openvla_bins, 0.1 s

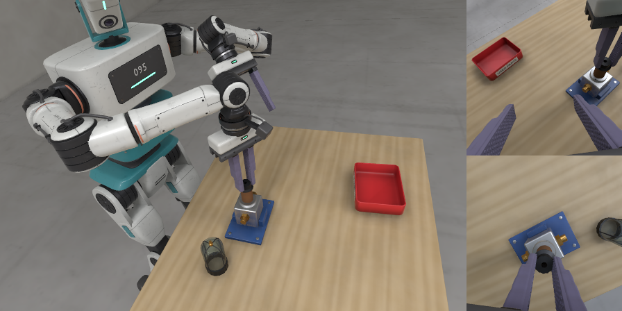R 30 67 811, 13 76 63, -81 45 -38, 25. L 67 -116 906, 49 87 6, -79 47 -41, 90. Base. Camera 713, -13 -77 -63

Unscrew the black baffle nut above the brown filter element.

128 128 128 122 95 100 27 128 128 128 128 128 128 179 128 128 128
